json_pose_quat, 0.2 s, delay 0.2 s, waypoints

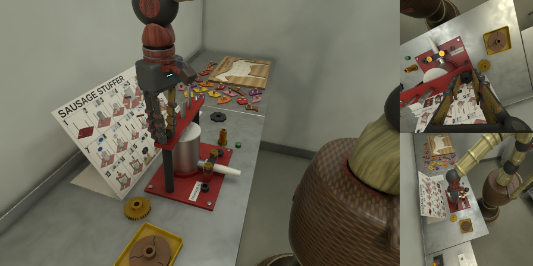R 517 271 228, 1 0 -100, 9 100 0, 30. Camera 185 618 560, 45 -68 -58, -83 -56 2
{"arm": {"position": [0.517, 0.271, 0.228], "rotation": [0.004, 0.045, 0.999, 0.001], "gripper": 0.030}}

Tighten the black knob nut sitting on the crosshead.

{"arm": {"position": [0.513, 0.270, 0.228], "rotation": [-0.002, 0.281, 0.960, 0.000], "gripper": 0.022}}
